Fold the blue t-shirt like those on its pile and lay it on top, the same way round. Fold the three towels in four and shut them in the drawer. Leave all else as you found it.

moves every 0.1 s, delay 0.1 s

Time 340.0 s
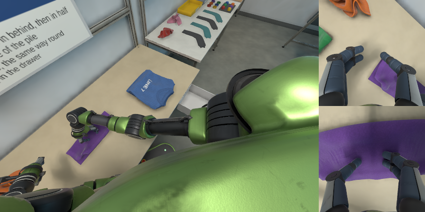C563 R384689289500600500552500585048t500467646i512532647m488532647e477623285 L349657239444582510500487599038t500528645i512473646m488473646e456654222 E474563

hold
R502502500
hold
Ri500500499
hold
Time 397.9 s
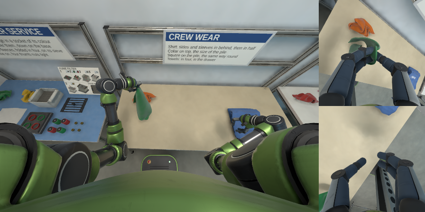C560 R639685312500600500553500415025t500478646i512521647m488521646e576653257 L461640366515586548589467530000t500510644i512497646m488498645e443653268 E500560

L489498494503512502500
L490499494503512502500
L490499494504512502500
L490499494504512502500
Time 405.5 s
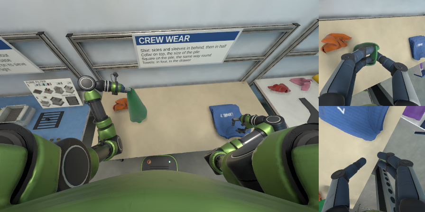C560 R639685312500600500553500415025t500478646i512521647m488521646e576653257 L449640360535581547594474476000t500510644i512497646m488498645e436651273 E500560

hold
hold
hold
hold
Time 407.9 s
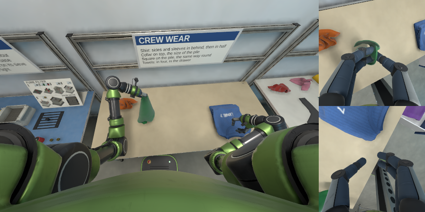C560 R639685312500600500553500415025t500478646i512521647m488521646e576653256 L472658362533589532591479464000t500510644i512497646m488498645e443652273 E500560

L523520500496506505500
L523520500496506504500
L523520500496506504500
L523521500496505504500
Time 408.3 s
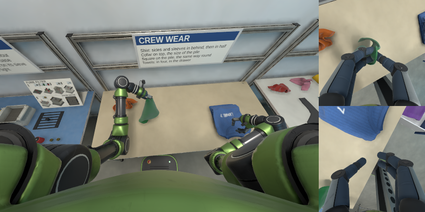C560 R639685312500600500553500415025t500478646i512521647m488521646e576653257 L480665362530592526589482459000t500510644i512497646m488498645e445651275 E500560

L523521500496505504500
L523520500496505504500
L523520499497505504500
L523520499497505504500
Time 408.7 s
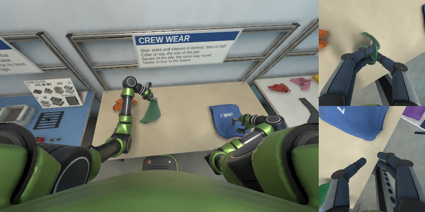C560 R639685312500600500553500415025t500478646i512521647m488521646e575653256 L488672362527594520588484455000t500510644i512497646m488498645e448650277 E500560

L523521499497505505500
L523520499497505504500
L522520499497504504500
L521519499496504504500
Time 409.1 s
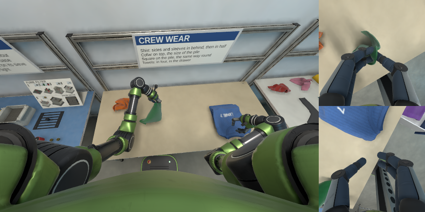C560 R639685312500600500553500415025t500478646i512521647m488521646e575653256 L496679362523596515586487450000t500510644i512497646m488498645e451649280 E500560

L518517499497504504500
L515514499498504503500
L511510498498503502500
L508507498
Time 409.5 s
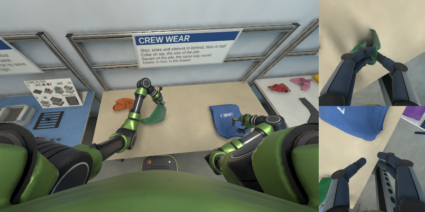C560 R639685312500600500553500415025t500478646i512521647m488521646e575653256 L502685362519598510584489447000t500510644i512497646m488498645e454647283 E500560

hold
L501501499
hold
hold
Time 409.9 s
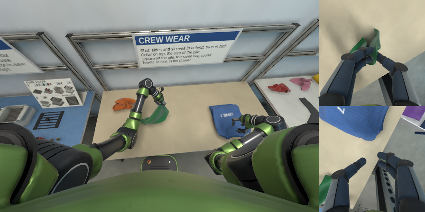C560 R639685312500600500553500415025t500478646i512521647m488521646e575653256 L504686362519598509584489446000t500510644i512497646m488498645e456647284 E500560

hold
hold
hold
hold
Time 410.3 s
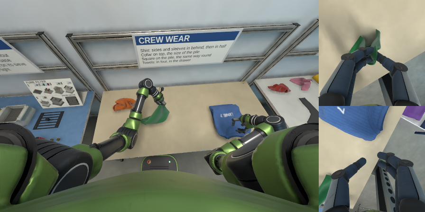C560 R639685312500600500553500415025t500478646i512521647m488521646e575653256 L504686362519598509584489446000t500510644i512497646m488498645e456647284 E500560

hold
hold
hold
hold
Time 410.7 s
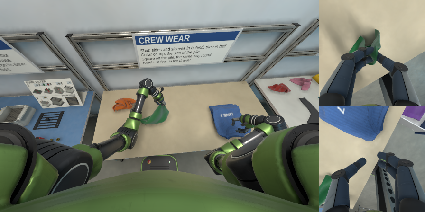C560 R639685312500600500553500415025t500478646i512521647m488521646e575653256 L504686362519598509584489446000t500510644i512497646m488498645e456647284 E500560

hold
hold
hold
hold
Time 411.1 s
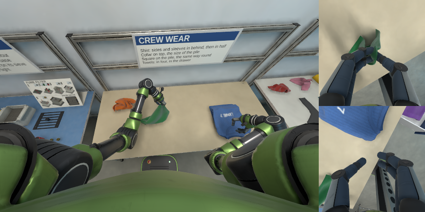C560 R639685312500600500553500415025t500478646i512521647m488521646e575653256 L504686362519598509584489446000t500510644i512497646m488498645e456647284 E500560

hold
hold
hold
hold
hold
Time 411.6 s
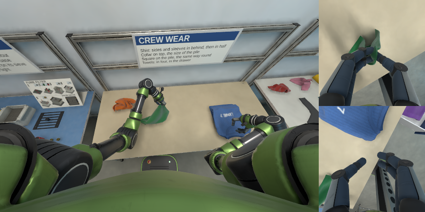C560 R639685312500600500553500415025t500478646i512521647m488521646e575653256 L504686362519598509584489446000t500510644i512497646m488498645e456647284 E500560

hold
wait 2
L499500498501502501500
L499501497502504501500
L500503495504507501500
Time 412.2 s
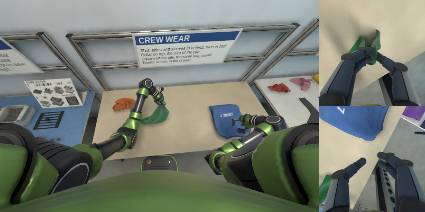C560 R639685312500600500553500415025t500478646i512521647m488521646e575653256 L504687362519598509583489446000t500510644i512497646m488498645e456647284 E500560

L500504493506509502500
L500506492509513503500
L499507490511516503500
L499508489512518504500
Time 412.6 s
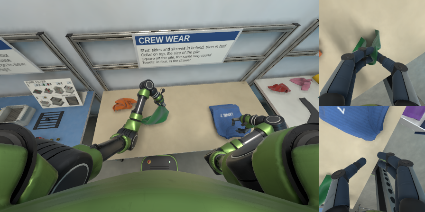C560 R639685312500600500553500415025t500478646i512521647m488521646e575653256 L504688361517598514578495438000t500510644i512497646m488498645e456648282 E500560

L499509488512519504500
L499509488512520504500
L499509488512520505500
L499508489513520505500
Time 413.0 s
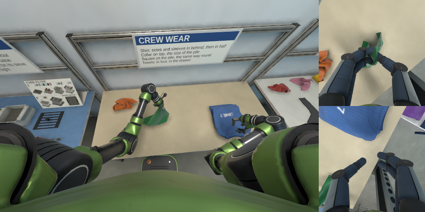C560 R639685312500600500553500415025t500478646i512521647m488521646e575653256 L504691358517596522565506425000t500510644i512497646m488498645e456650277 E500560

L499509488513520505500
L498509489513520504500
L498509488513520504500
L498509489513520504500
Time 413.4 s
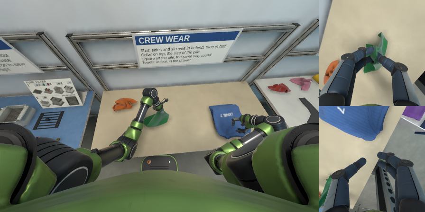C560 R639685312500600500553500415025t500478646i512521647m488521646e575653256 L504694354519593533543523413000t500510644i512497646m488498645e455652271 E500560

L498509489513520505500
L497508490511520505500
L497508490510521506500
L497508490508521508500
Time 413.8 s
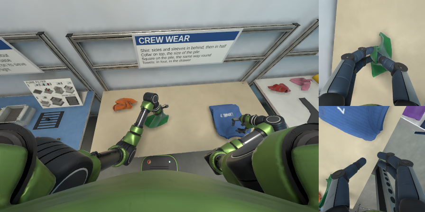C560 R639685312500600500553500415025t500478646i512521647m488521646e575653257 L503697351523588542521537410000t500510644i512497646m488498645e454653265 E500560

L497508490507521509500
L496507491506521510500
L495507490505521510500
L494507490505521510500
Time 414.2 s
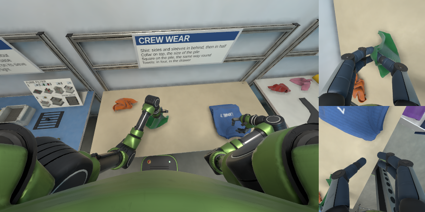C560 R639685312500600500553500415025t500478646i512521647m488521646e575653257 L503700349525587543495546411000t500510644i512497646m488498645e453654262 E500560

L493507491505521510500
L492507491505522511500
L492507491505522511500
L491507491505522510500
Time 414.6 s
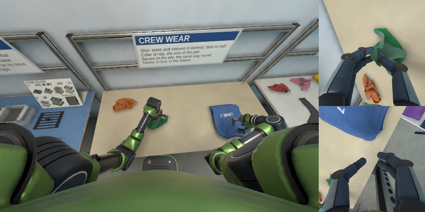C560 R639685312500600500553500415025t500478646i512521647m488521646e575653257 L501702346525587542468549419000t500510644i512497646m488498645e453654260 E500560

L491508490505521510500
L490508490505521510500
L490507491506521510500
L490507491506521510500
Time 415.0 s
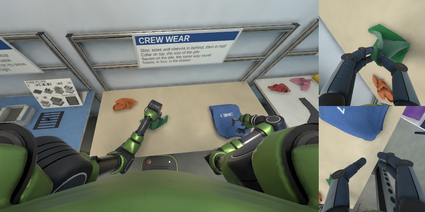C560 R639685312500600500553500415025t500478646i512521647m488521646e575653257 L498705343525588541444548432000t500510644i512497646m488498645e452655257 E500560

L490507491506521510500
L490506491505522511500
L489506491505522511500
L489506492504522510500
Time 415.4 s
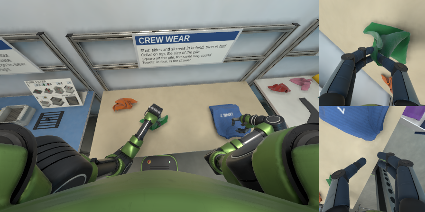C560 R639685312500600500553500415025t500478646i512521647m488521646e575653257 L495708340525588540424544451000t500510644i512497646m488498645e450655253 E500560

L488507491502522509500
L488507492501522509500
L487506492500522509500
L486506492500522509500
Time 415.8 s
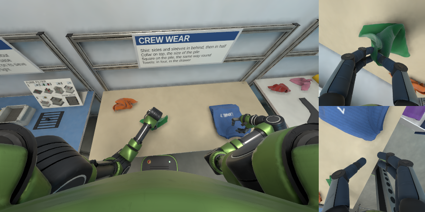C560 R639685312500600500553500415025t500478646i512521647m488521646e575653257 L492710338525590537410536474000t500510644i512497646m488498645e447656249 E500560

L485506492500522509500
L484506492500522509500
L484506491500523509500
L483506491500523509500
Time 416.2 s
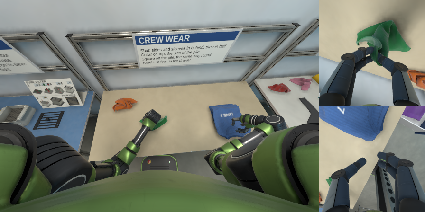C560 R639685312500600500553500415025t500478646i512521647m488521646e575653257 L487712336524592530404526498000t500510644i512497646m488498645e445656246 E500560

L483506492500522509500
L482506492500522509500
L483505493500521508500
L485505493500518507500
